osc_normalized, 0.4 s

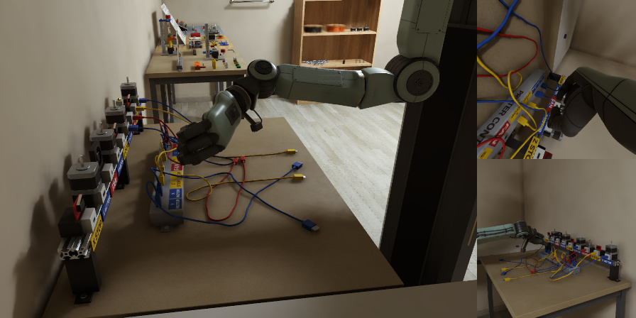R 615 -119 107, 84 -34 -42, 36 93 -3, 9, tips 22 36 129, 24 76 131, 8 53 89, -13 48 80. Base. Camera 834 571 434, -42 -80 -43, -88 47 -1

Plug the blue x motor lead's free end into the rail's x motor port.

[-0.173, 0.209, -0.069, 0.318, 0.301, -0.139, 0.78, 0.000, 0.000, 0.000, 0.000, 0.000, 0.000, 0.000, 0.000, 0.000, 0.000, 0.000, 0.000, 0.000, 0.000, 0.000]
